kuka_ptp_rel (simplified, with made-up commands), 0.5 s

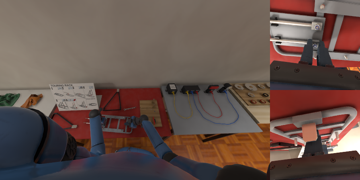R joints -34 3 74 45 -61 -78, 365 142 24, -6 70 -71, -100 -9 0, 0. L joints 30 -11 103 0 -92 150, 326 357 36, 0 0 -100, 0 -100 0, 16. Torso joints 742. Base. Camera 102 12 902, 61 10 -78, 17 -99 0

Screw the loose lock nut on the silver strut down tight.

R: GRIP(0.1)
L: PTP_REL {A1 -0.09, A2 0.01, A3 0.11, A4 0.00, A5 -0.08, A6 0.17}
L: GRIP(2.5)
